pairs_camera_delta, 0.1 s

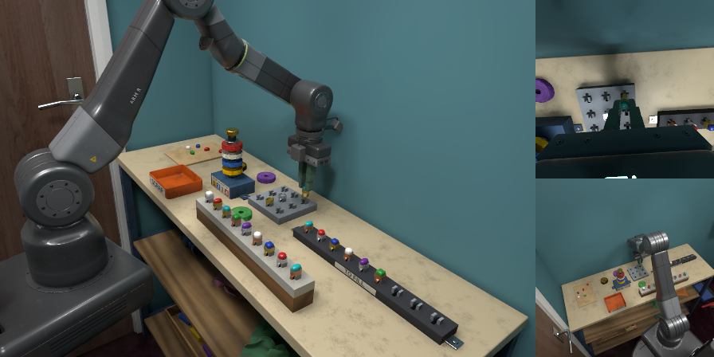R 98 15 1054, -3 90 43, 61 36 -71, 14. Base. Camera 541, 3 -90 -43

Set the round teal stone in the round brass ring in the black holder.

position x=+1 y=-7 z=-4 grip=-14 | base forward=+0 left=+0 turn_left=+0.0
